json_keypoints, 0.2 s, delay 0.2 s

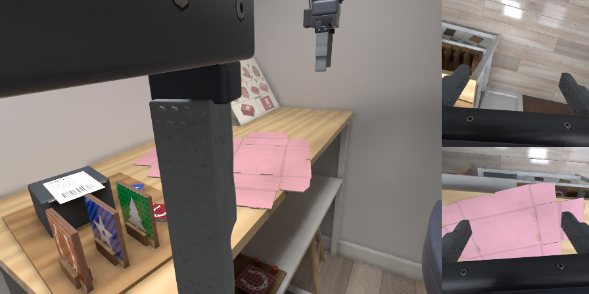R 382 -224 267, 0 0 -100, 0 100 0, 110. L 369 435 228, 0 0 -100, 0 100 0, 110. Base. Camera 326 442 303, 41 -85 -33, -91 -42 -6
{"right": {"points": [382.3, -223.4, 386.6, 382.2, -288.9, 266.9, 382.4, -158.9, 266.4]}, "left": {"points": [368.8, 435.1, 348.3, 368.7, 499.6, 228.0, 368.7, 369.6, 228.5]}, "base": [0.0, 0.0, 0.000]}

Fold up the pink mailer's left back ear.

{"right": {"points": [383.2, -226.7, 385.3, 383.0, -291.8, 265.3, 383.1, -161.8, 265.2]}, "left": {"points": [369.7, 431.8, 349.2, 369.5, 496.8, 229.2, 369.5, 366.8, 229.3]}, "base": [27.7, -70.0, -0.002]}
